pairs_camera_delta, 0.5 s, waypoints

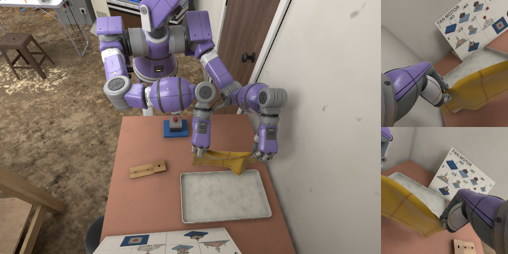R 42 88 696, -7 62 78, -7 78 -63, 2, tips 14 36 123, 18 49 125, 4 56 123, -12 48 122. L 245 108 695, -6 63 78, -2 -78 63, 1, tips 17 -31 124, 23 -46 124, 5 -48 125, -13 -47 122. Base. Camera 1564, 6 -60 -80

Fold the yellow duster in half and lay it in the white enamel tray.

R: position x=-7 y=+64 z=-19 rotation rx=-1.6 ry=-4.1 rz=-6.2 grip=-2 thumb thumb_x=+3 thumb_y=+15 thumb_z=-5 index index_x=+1 index_y=-12 index_z=-5 middle middle_x=+0 middle_y=+0 middle_z=+0 ring ring_x=+0 ring_y=+0 ring_z=+0 | L: position x=-5 y=+36 z=-9 rotation rx=-1.5 ry=-3.9 rz=-5.8 grip=-1 thumb thumb_x=+0 thumb_y=-17 thumb_z=-5 index index_x=-3 index_y=+9 index_z=-4 middle middle_x=+0 middle_y=+6 middle_z=-3 ring ring_x=+0 ring_y=+0 ring_z=+0 | base forward=+0 left=+0 turn_left=+0.0
